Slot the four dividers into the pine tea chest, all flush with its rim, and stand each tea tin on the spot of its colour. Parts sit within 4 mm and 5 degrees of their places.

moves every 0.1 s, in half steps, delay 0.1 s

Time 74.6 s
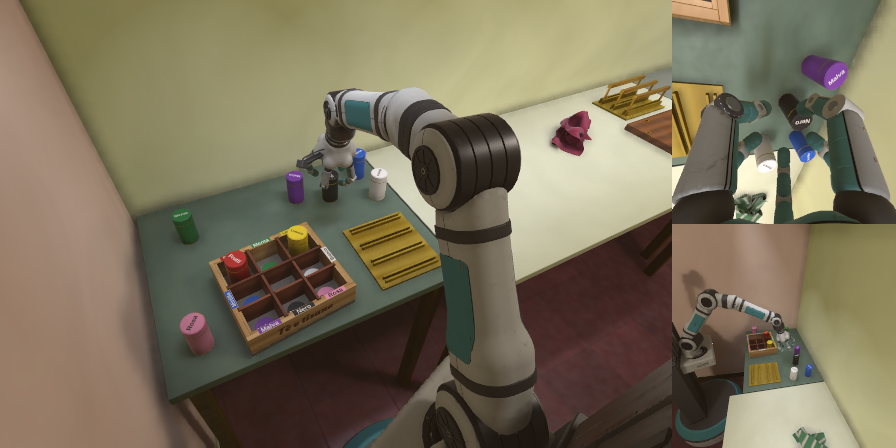C545 R500657459489594533532472590059t500463647i535489646m522530646r478530647l464489646e538570347

R545498596502512502500
R547498593504510499500
R545498592504510499500
R542498588502510500500
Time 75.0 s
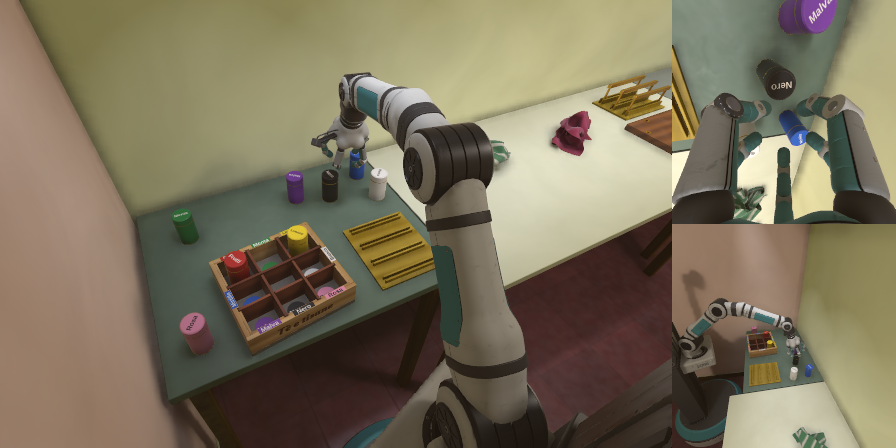C545 R509658477491593535539471588059t500463647i535489646m522530646r478530647l464489646e539580358

R539502581502508500500
R535508571502506500500
R528514556502504502500
R519524541504504501500
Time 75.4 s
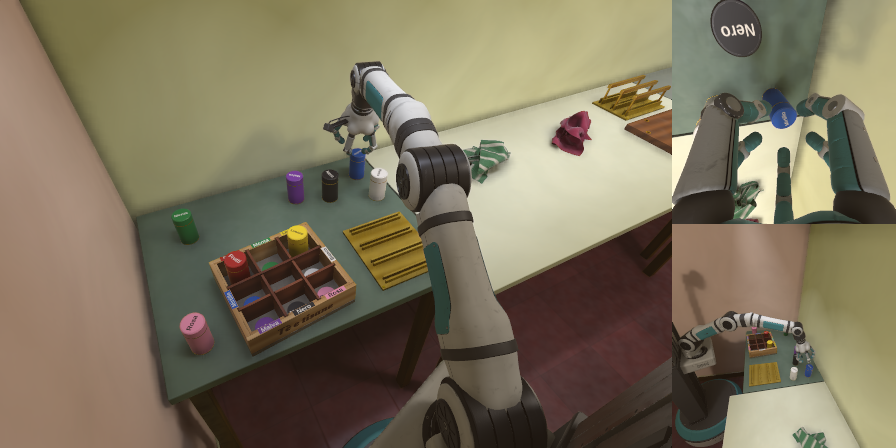C545 R518659496493593535544471585059t500463647i535489646m522530646r478530647l464489646e540603374

R513526526
R506524513502502500500
R503516504
hold
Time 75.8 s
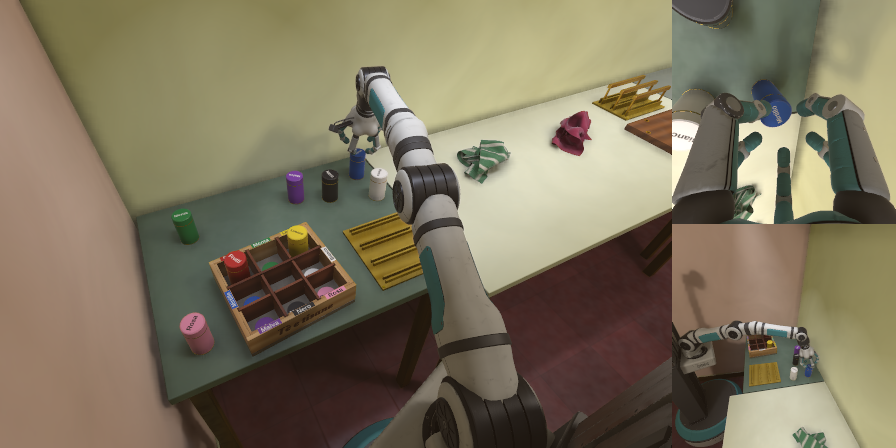C545 R520665501494593537546470584059t500463647i535489646m522530646r478530647l464489646e541611378

hold
hold
hold
R500498498
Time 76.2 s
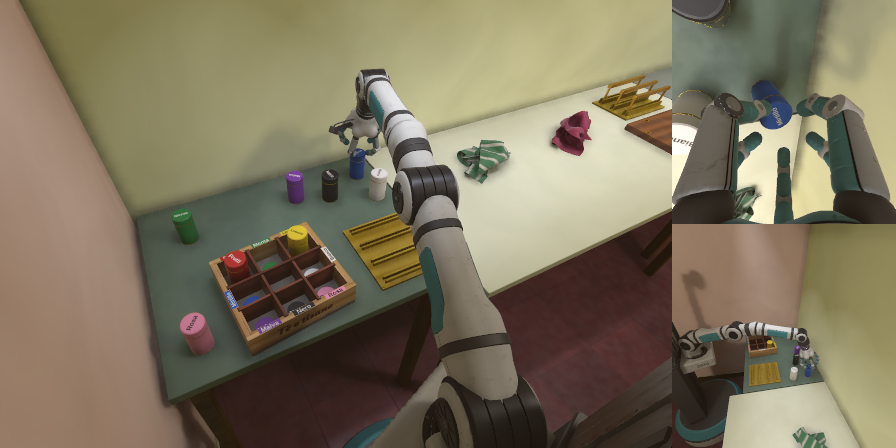C545 R520666501494593537546470584059t500463647i535489646m522530646r478530647l464489646e541611378

R500500498
R499514496
R499528496
R499536496
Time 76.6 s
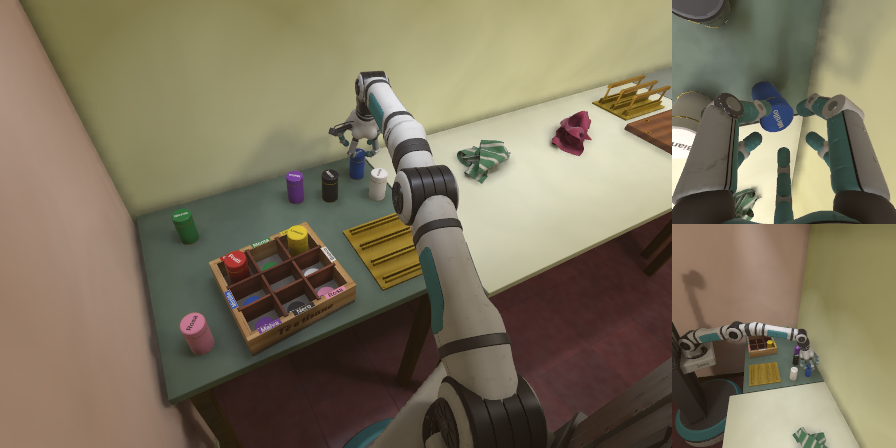C545 R520669501494593537546470584059t500463647i535489646m522530646r478530647l464489646e541611378

R502536498
R502528498
R501518496t500501500i499500500r501499500l501500500
R500510498t500505500i496501500m497497500r503496500l504501500
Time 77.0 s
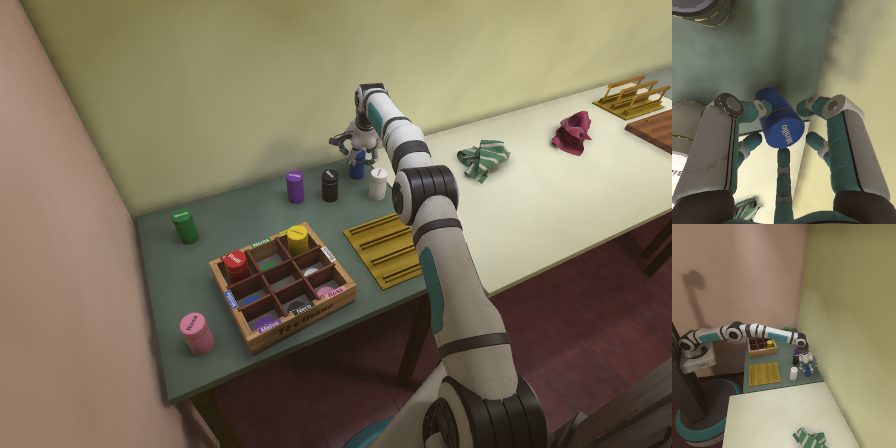C545 R520676501494593537546470584059t500463647i535489646m522530646r478530647l464489646e541611378

R500508498
R500506498t500505500i496501500m497497500r503496500l504501500
Rt500505500i496501500m499499500r503496500l504501500
Rt500499500i496501500m501500500r503496500l504501500
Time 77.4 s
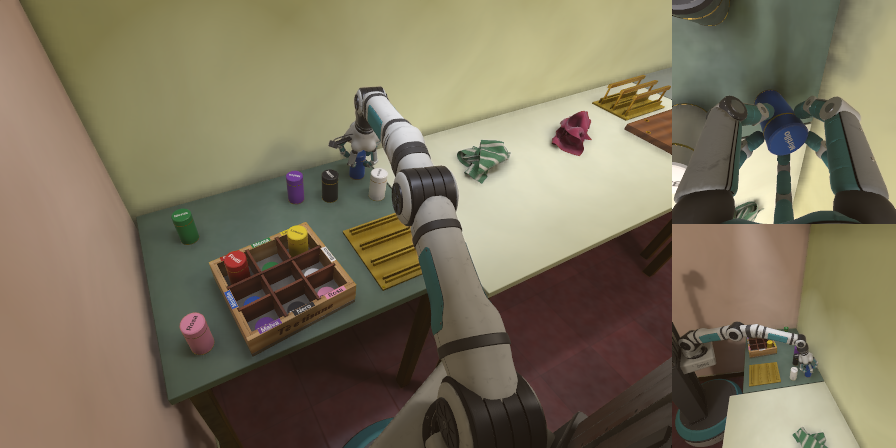C545 R520677501494593537546470584050t500468647i530490647m520529647r481526647l469490647e540612378

Rt500499500i496501500r501500500l499500500
Rt500504499i497501499m498496499r503496498l503501499
Rt500510497i490504496m493490496r507490495l511504496
R499498496t500515494i483506492m488484492r512484491l518506492
R499498494t500515493i481506490m488483491r513482490l520506491
Ri481506491
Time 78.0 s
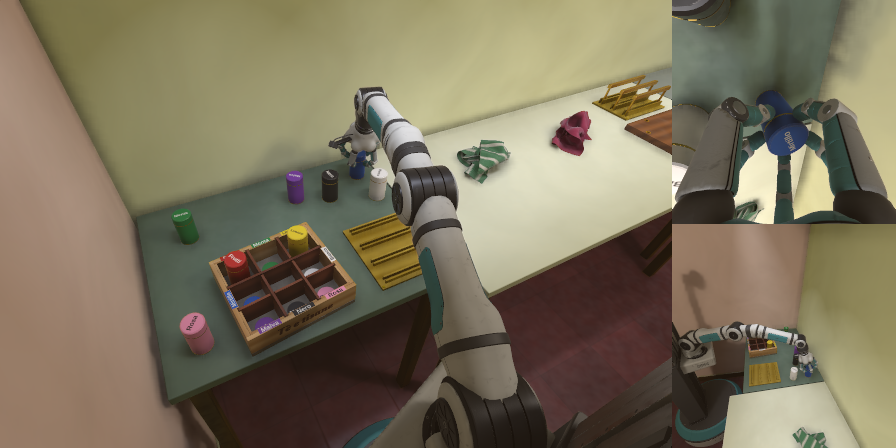C545 R520677501494593537546470584047t500469646i529491646m519527646r482525646l470491646e540611378

hold
Rt500514494i482506492
hold
R500490498
R500476498
R497452492
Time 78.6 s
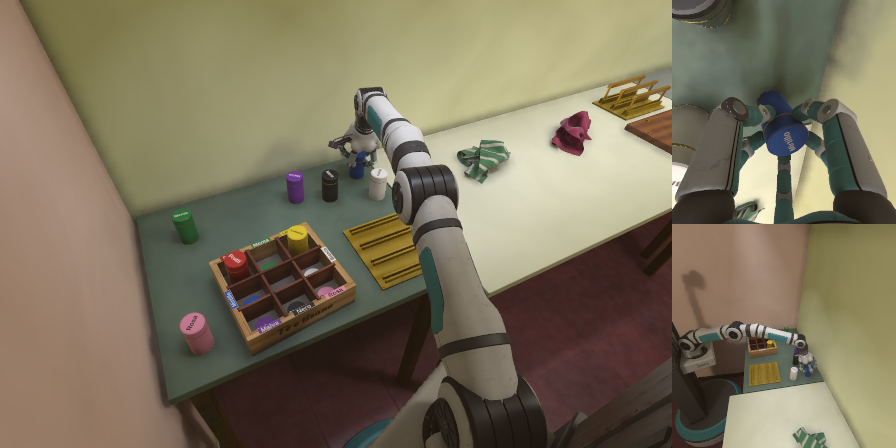C545 R520676501494593537546470584046t500470646i528491646m519526646r482525646l470491646e540611378

R493424483500498500500
R484408468
R475410448500496500500
R465422429500492500500
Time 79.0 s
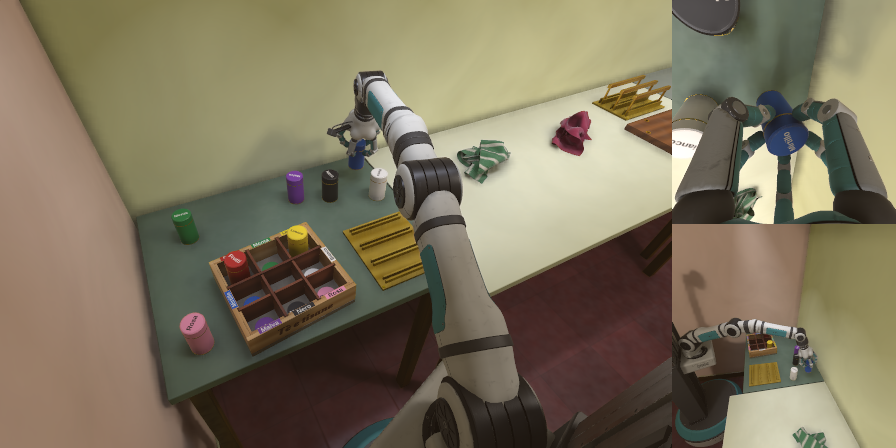C545 R518664498493593537545470584046t500470646i528491646m519526646r482525646l470491646e540603375

R459436418500490500500
R456452410500492500500
R453464407500490500500
R453470405500488500500
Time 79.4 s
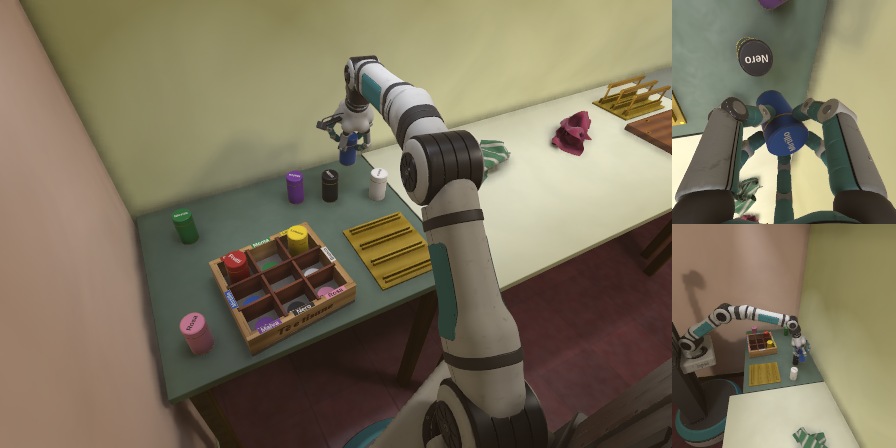C545 R508649479491593537540469587046t500470646i528491646m519526646r482525646l470491646e539578356

R450476403498488500500
R450482401498488500500
R450488403498488500500
R452492403498486500500
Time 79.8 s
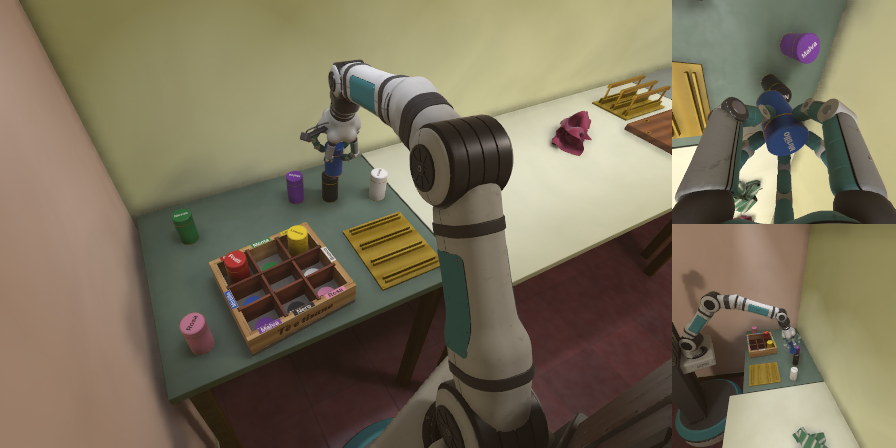C545 R498645459488593536531469590046t500470646i528491646m519526646r482525646l470491646e538566340

R452494403500486500500
R452496401500486500500
R450496401498484500500i483506492m488485493r512483491l519505491
R450498403498484500500
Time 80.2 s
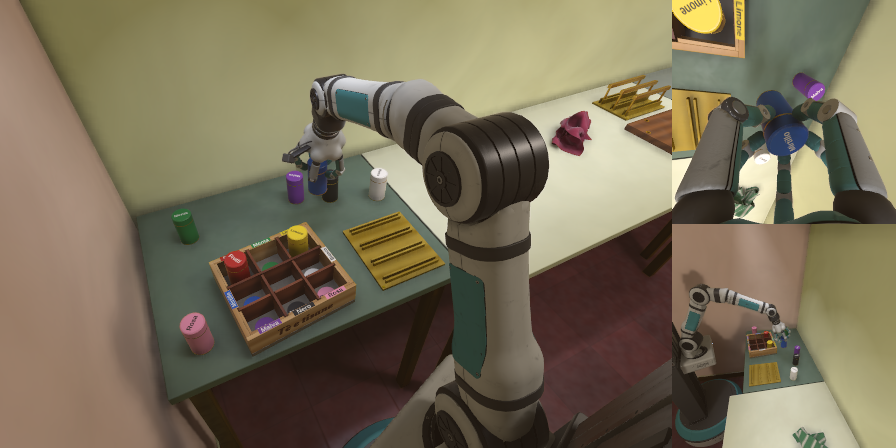C545 R489645441485592535523469592046t500470646i528491646m519526646r482525646l470491646e539560329

R452498403498482500500
R452500403500482500500
R452500403500482500500
R452502403498480500500
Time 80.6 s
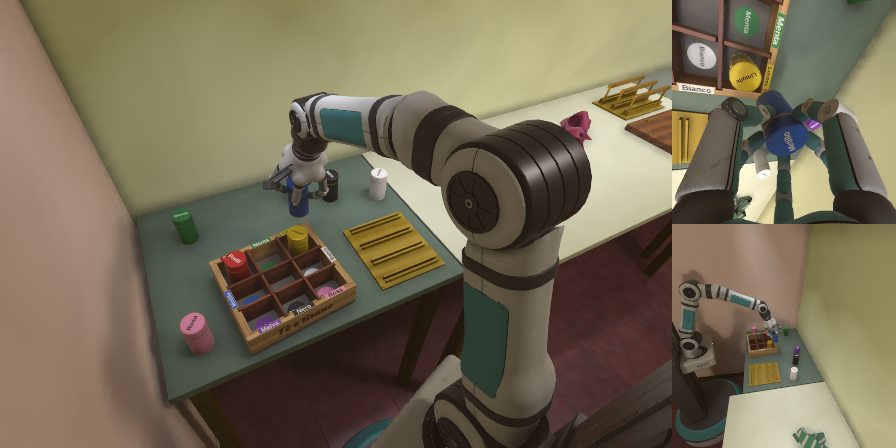C545 R478645420481593533511469594046t500470646i528491646m519527646r482525646l470491646e541556317

R453504405498480500500
R453506405498480500500
R453510405498478500500
R453514405498478500500
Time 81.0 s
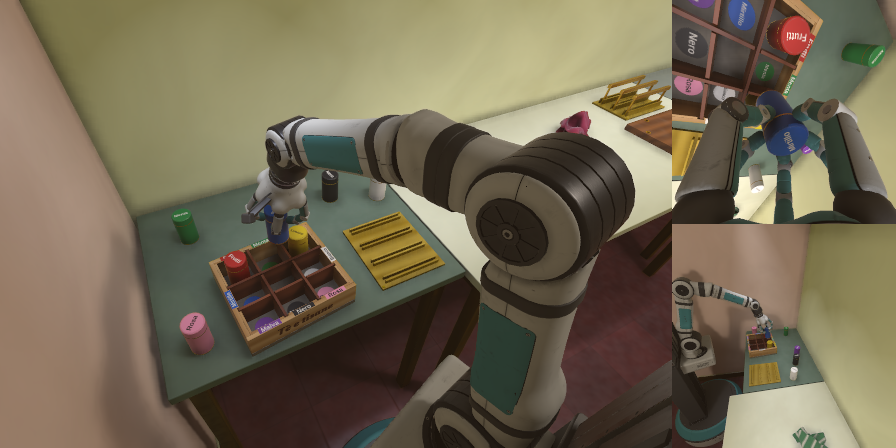C545 R466646397476593529496469595046t500470646i528491646m519527646r482525646l470491646e544553306

R453520407500478500500
R459526418500480502500
R470532434498482502500
R480534455498488500500
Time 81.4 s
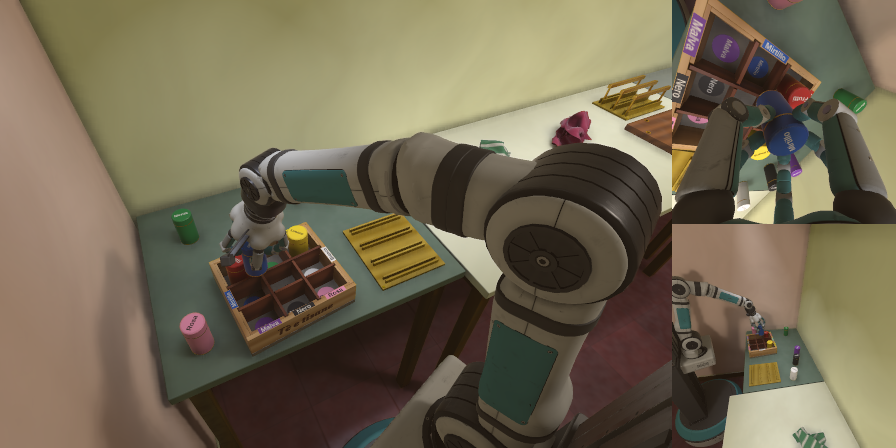C545 R456651378472593525481469593046t500470646i528491646m519527646r482525646l470491646e546553302

R490528477498494500500
R498518490
R502506498
hold
